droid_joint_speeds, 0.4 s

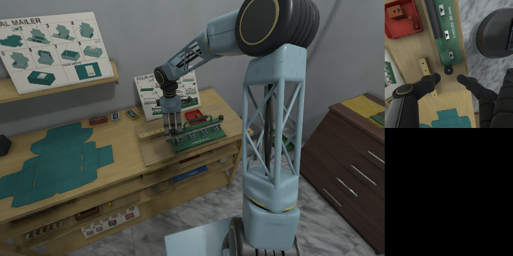R joints 18 30 38 105 -23 52 -143, 682 114 1005, 0 0 -100, -99 12 0, 37, tips 0 -31 175, 30 125 157, 0 29 178, -30 125 157. Torso joints 481. Camera 18 183 1635, 68 -18 -71, -25 -97 0

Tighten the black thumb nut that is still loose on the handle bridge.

[0.13, 0.14, 0.21, 0.04, -0.24, -0.03, -0.85, 0.75, 0.000, 0.000, 0.000, 0.000, 0.000, 0.000, 0.000, 0.000, 0.000, 0.000, 0.000, 0.000, 0.000]
